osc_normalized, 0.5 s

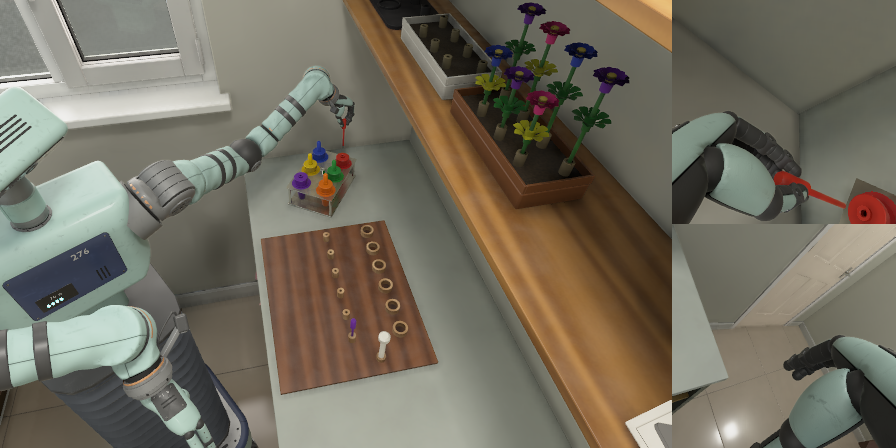R 480 38 364, 0 0 -100, 100 0 0, 81, tips 13 -10 103, 18 89 104, 3 90 105. L -92 864 239, -1 1 -100, 1 -100 -1, 6, tips 13 -30 104, 18 -48 105, 3 -50 105. Base. Camera 800 37 1096, -50 45 -74, 66 75 1

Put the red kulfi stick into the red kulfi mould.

[0.000, 0.000, 0.000, 0.000, 0.000, 0.000, -1.00, 0.000, 0.000, 0.000, 0.000, 0.000, 0.000, 0.000, 0.000, 0.000, 0.025, -0.044, -0.214, 0.029, 0.012, 0.000, 1.00, 0.000, 0.000, 0.000, 0.000, 0.000, 0.000, 0.000, 0.000, 0.000, 0.000, 0.000, 0.000]
